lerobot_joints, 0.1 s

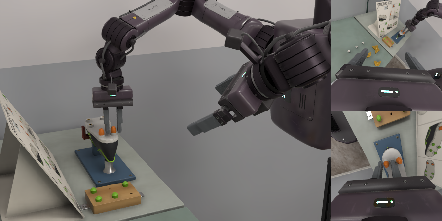R joints 130 47 -137 95 -72 23 49, 512 -327 150, 1 -1 -100, 99 -14 1, 24. L joints 65 83 -30 119 -65 36 -72, 457 205 376, 36 -76 -55, -72 -60 36, 110. Torso joints 726. Base. Camera 808 945 656, -32 -89 -33, -94 34 -1
{"right_j1.pos": 129.5, "right_j2.pos": 47.5, "right_j3.pos": -137.1, "right_j4.pos": 94.8, "right_j5.pos": -71.7, "right_j6.pos": 23.4, "right_j7.pos": 48.6, "right_grip.pos": 22, "left_j1.pos": 65.4, "left_j2.pos": 82.5, "left_j3.pos": -29.6, "left_j4.pos": 118.7, "left_j5.pos": -65.1, "left_j6.pos": 35.7, "left_j7.pos": -72.1, "left_grip.pos": 100, "t1.pos": 725.6, "forward.pos": 0.0, "left.pos": 0.0, "turn_left.pos": 0.0}

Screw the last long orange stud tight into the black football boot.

{"right_j1.pos": 129.5, "right_j2.pos": 47.4, "right_j3.pos": -137.1, "right_j4.pos": 94.7, "right_j5.pos": -71.7, "right_j6.pos": 23.5, "right_j7.pos": 48.6, "right_grip.pos": 0, "left_j1.pos": 65.4, "left_j2.pos": 82.5, "left_j3.pos": -29.6, "left_j4.pos": 118.7, "left_j5.pos": -65.1, "left_j6.pos": 35.7, "left_j7.pos": -72.1, "left_grip.pos": 100, "t1.pos": 725.6, "forward.pos": 0.0, "left.pos": 0.0, "turn_left.pos": 0.0}
